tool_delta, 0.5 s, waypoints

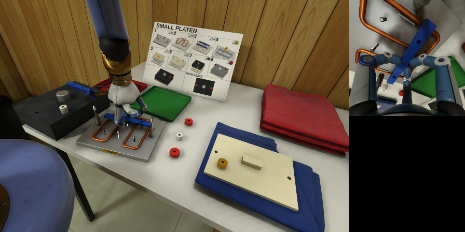R -131 379 473, 3 100 7, 25 -7 97, 18, tips 0 -21 132, 11 9 132, -13 9 131. Camera 416, 4 60 80, 100 -7 0

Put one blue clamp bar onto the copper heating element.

R500498514500500500485t500507496i499494498m500495498
